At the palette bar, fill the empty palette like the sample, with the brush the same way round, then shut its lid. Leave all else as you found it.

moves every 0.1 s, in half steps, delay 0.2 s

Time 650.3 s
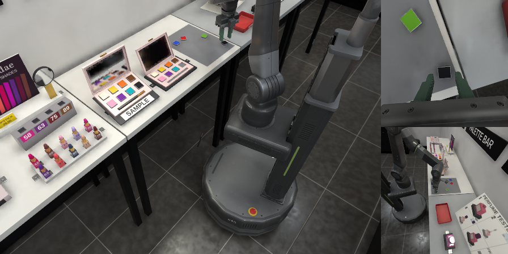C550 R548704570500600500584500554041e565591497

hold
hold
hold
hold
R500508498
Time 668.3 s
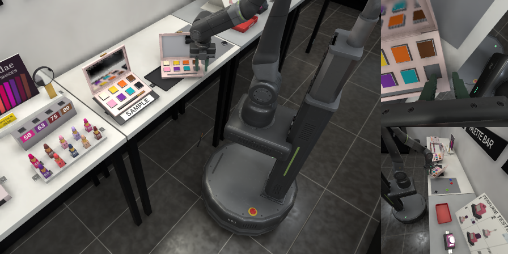C550 R515708511499600500600501498030e570586472

hold
hold
hold
hold
hold
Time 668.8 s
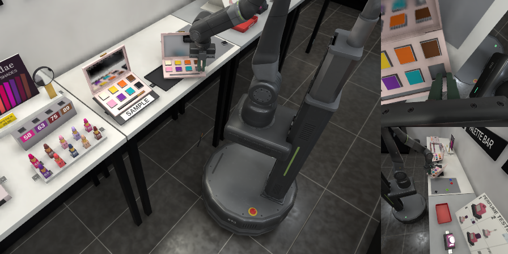C550 R515708511500600500600500498008e570586472

hold
hold
hold
hold
hold
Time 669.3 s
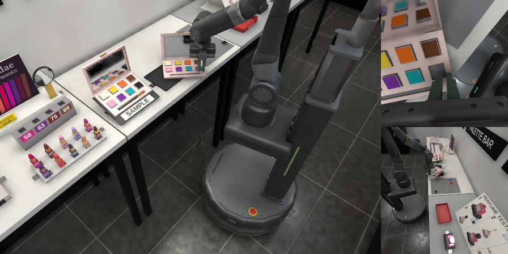C550 R515708511500600500600500498008e571586472

hold
hold
hold
hold
hold
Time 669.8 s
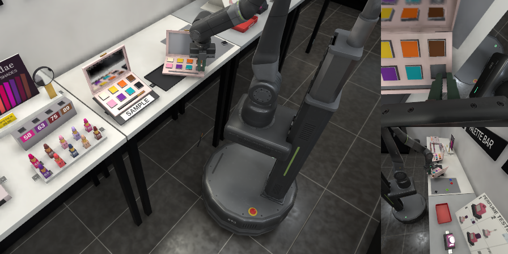C550 R515708511500600500600500498008e571586472

hold
hold
hold
hold
hold
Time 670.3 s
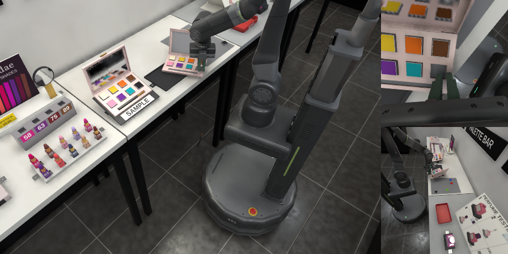C550 R515708511500600500600500498008e571586472

hold
hold
hold
hold
hold
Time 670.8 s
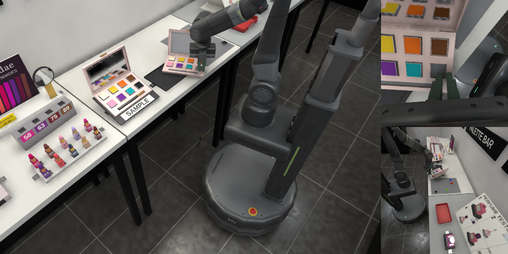C550 R515708511500600500600500498008e571586472

hold
hold
hold
hold
hold
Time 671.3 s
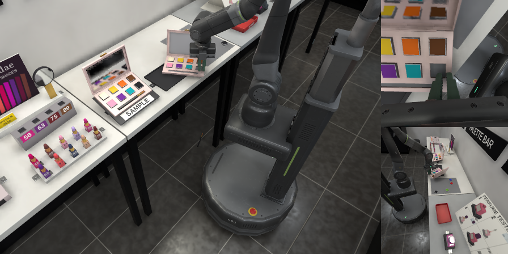C550 R515708511500600500600500498008e571586472

hold
hold
hold
hold
hold
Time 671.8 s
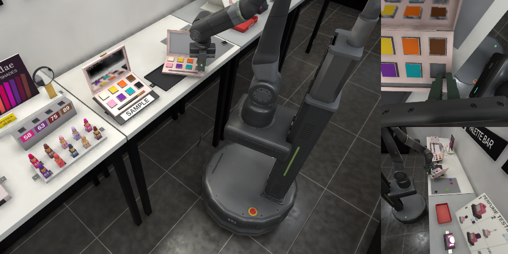C550 R515708511500600500600500498008e571586472

hold
hold
hold
hold
hold
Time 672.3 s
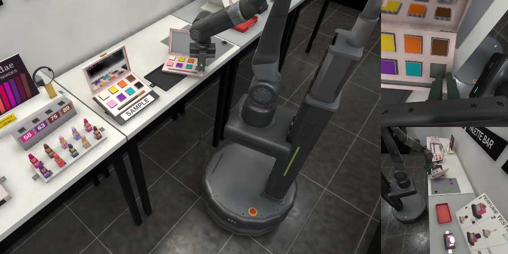C550 R515708511500600500600500498008e571586472

hold
hold
hold
hold
hold
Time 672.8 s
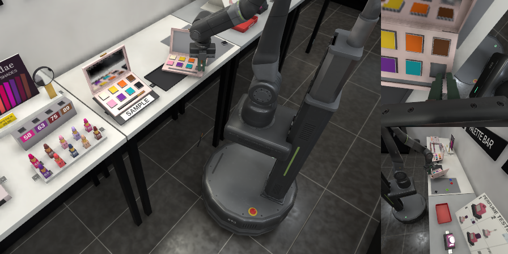C550 R515708511500600500600500498008e571586472

hold
hold
hold
hold
hold
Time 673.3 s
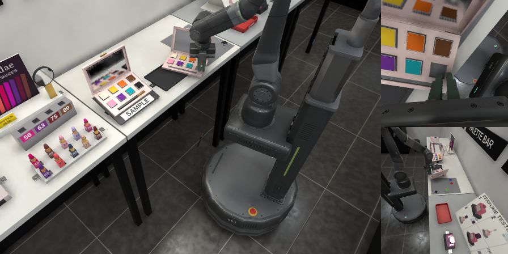C550 R515708511500600500600500498008e570586472

hold
hold
hold
R500502500500500500500
hold
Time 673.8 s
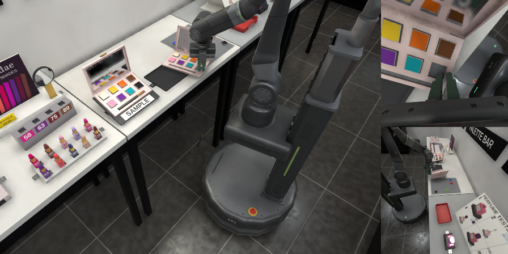C550 R515708511500600500600500498008e571586472

hold
hold
hold
hold
hold
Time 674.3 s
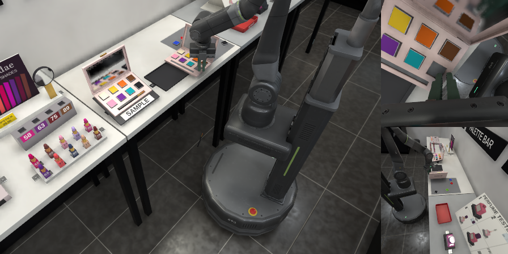C550 R515708511500600500600500498008e571586471

hold
hold
hold
hold
hold
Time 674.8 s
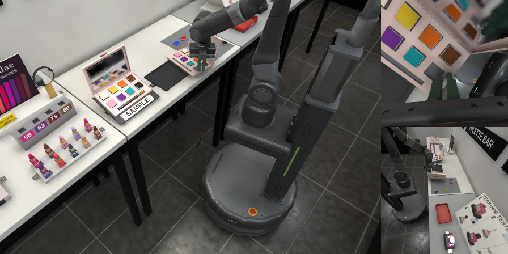C550 R515708511500600500600500498008e571586471

hold
hold
hold
hold
hold
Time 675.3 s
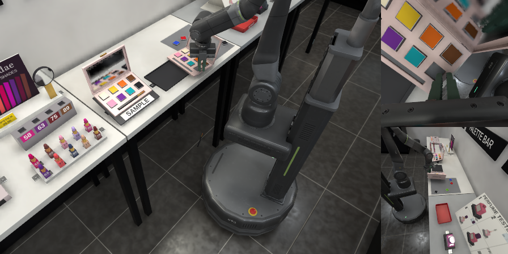C550 R515708511500600500600500498008e571586471

hold
hold
hold
hold
hold
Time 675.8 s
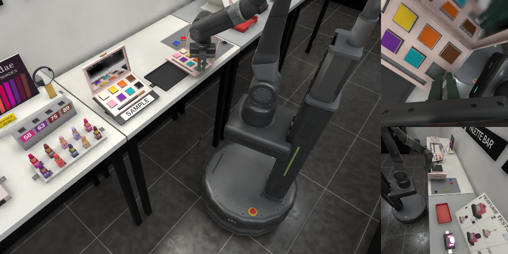C550 R515708511500600500600500498008e571586472

hold
hold
hold
hold
hold
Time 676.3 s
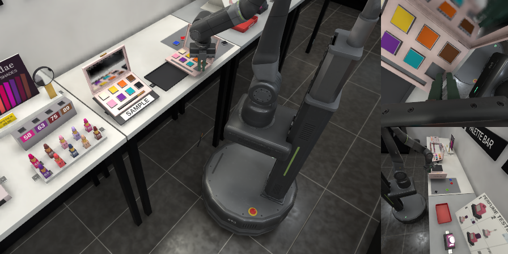C550 R515708511500600500600500498008e571586471

hold
hold
hold
hold
hold
